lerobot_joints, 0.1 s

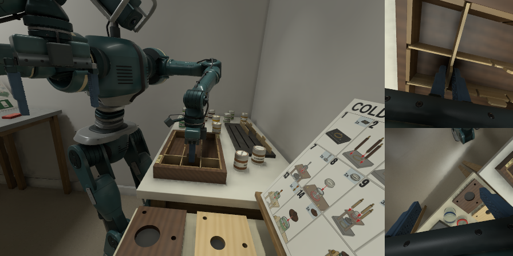R joints 107 93 -76 133 -68 113 -120, 258 -361 263, -1 0 -100, 26 97 0, 110. L joints 91 4 -108 88 92 -72 105, 414 -51 44, 0 0 -100, -36 93 0, 13. Torso joints 428. Base. Camera 649 -575 347, -39 86 -32, 90 43 5
{"right_j1.pos": 107.3, "right_j2.pos": 93.0, "right_j3.pos": -76.3, "right_j4.pos": 133.3, "right_j5.pos": -68.0, "right_j6.pos": 113.0, "right_j7.pos": -120.4, "right_grip.pos": 100, "left_j1.pos": 91.2, "left_j2.pos": 3.9, "left_j3.pos": -108.0, "left_j4.pos": 87.9, "left_j5.pos": 91.6, "left_j6.pos": -72.1, "left_j7.pos": 105.0, "left_grip.pos": 12, "t1.pos": 427.9, "forward.pos": 0.0, "left.pos": 0.0, "turn_left.pos": 0.0}

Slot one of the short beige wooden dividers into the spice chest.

{"right_j1.pos": 107.3, "right_j2.pos": 93.0, "right_j3.pos": -76.3, "right_j4.pos": 133.3, "right_j5.pos": -68.0, "right_j6.pos": 113.0, "right_j7.pos": -120.4, "right_grip.pos": 100, "left_j1.pos": 91.2, "left_j2.pos": 3.9, "left_j3.pos": -108.0, "left_j4.pos": 87.9, "left_j5.pos": 91.6, "left_j6.pos": -72.1, "left_j7.pos": 105.0, "left_grip.pos": 19, "t1.pos": 427.9, "forward.pos": 0.0, "left.pos": 0.0, "turn_left.pos": 0.0}
